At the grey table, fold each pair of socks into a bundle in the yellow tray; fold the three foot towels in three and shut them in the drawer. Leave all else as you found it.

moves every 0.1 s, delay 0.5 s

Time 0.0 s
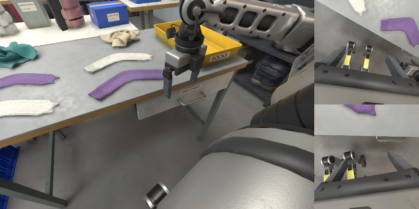C546 R519571336500600500576500565110e589527325 L448520306500600500576500564110e423478239 E460547

hold
E508499
E530497
E561494
E594491
E621489
E640487
E647486
E642487
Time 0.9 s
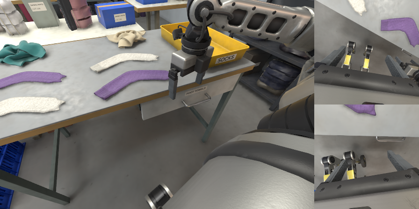C546 R526571335500600500580500559110e596527319 L453520309500600500581500559110e423478245 E464546

E626488
E600491
E565494
hold
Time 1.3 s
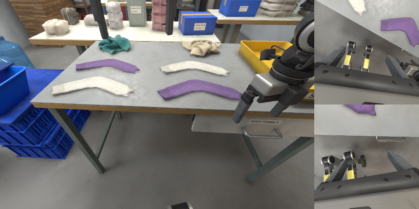C543 R574572307500600500599500511110e627528258 L498521322500600500599500511110e440479280 E494543

hold
hold
hold
hold
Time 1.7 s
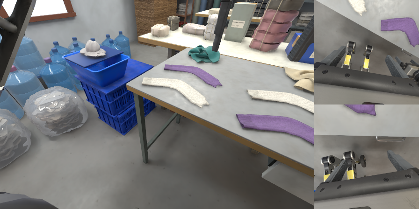C540 R603573255500600500590500457110e622529186 L547522308500600500590500456110e476480304 E526540

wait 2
E490500
E465500
E431500
E402500
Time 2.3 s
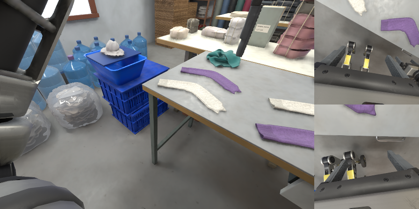C540 R604573250500600500588500452110e620529180 L550522306500600500588500452110e479480305 E529540

E389500
E395500
E419500
hold
hold
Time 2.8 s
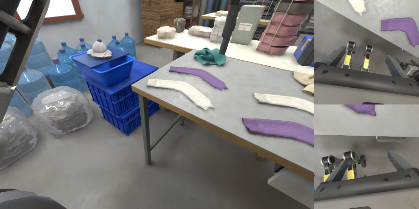C540 R599573268500600500595500469110e627529202 L536522313500600500595500468110e466480300 E518540

hold
hold
hold
hold
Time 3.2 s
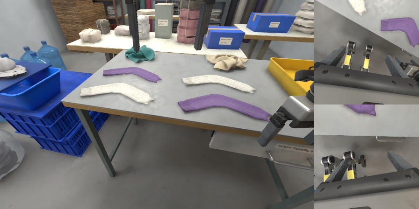C540 R574573306500600500599500511110e627529257 L498522321500600500599500510110e440480280 E494540

hold
E500505
E500527
E500558
E500585
E500596
E500584
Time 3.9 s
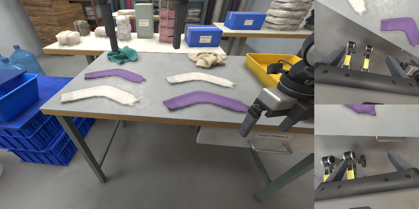C540 R571573309500600500599500515110e625529263 L494522321500600500599500515110e438480277 E491540

E500555
hold
hold
hold
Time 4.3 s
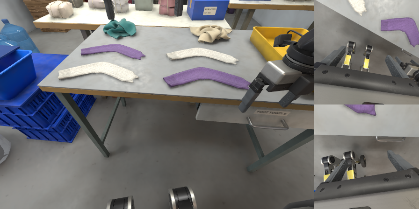C554 R571568312500600500599500515110e625525266 L494518324500600500599500515110e438476280 E491555

hold
hold
hold
hold
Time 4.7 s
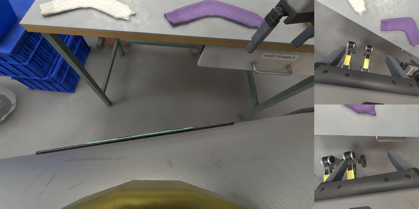C568 R571565316500600500599500515110e625521270 L494514328500600500599500515110e438472284 E491568

R500496500e500496500 L500496500e500496500
R500489500e500489500 L500489500e500489500
R500482500e500482500 L500482500e500482500
R500477500e500479500 L500476500e501479500
R500474500e500478501 L500474500e502478499
R500476500e500479501 L500477500e501479499
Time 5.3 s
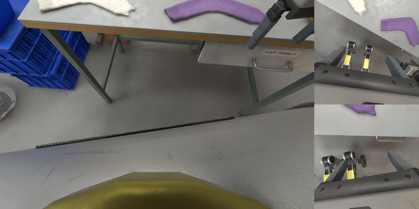C568 R571564317500600500599500515110e625521270 L494514328500600500599500515110e438472284 E491569

R500480500e500480500 L500480500e500480500
R500481500e500480500 L500480500e500480501
R500480500e500480500 L500480500e500480500
R500480500e500480500 L500481500e500480500
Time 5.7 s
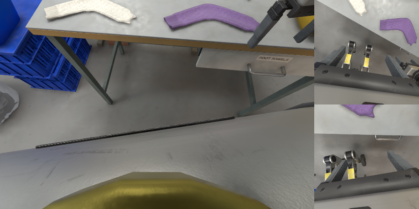C568 R571563317500600500599500515110e625522270 L494513328500600500599500515110e438473284 E491569

R500480500e500480500 L500481500e500480500
R500482500e500480500 L500482500e499480501
R500487500e500481499 L500487500e498481501
L500494500
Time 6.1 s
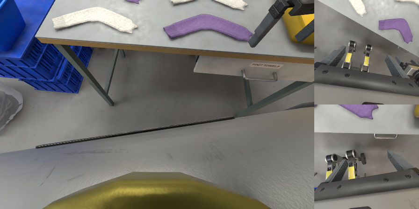C568 R571563317500600500599500515110e625522270 L494512328500600500599500515110e439473284 E491569

R500499500
hold
hold
hold
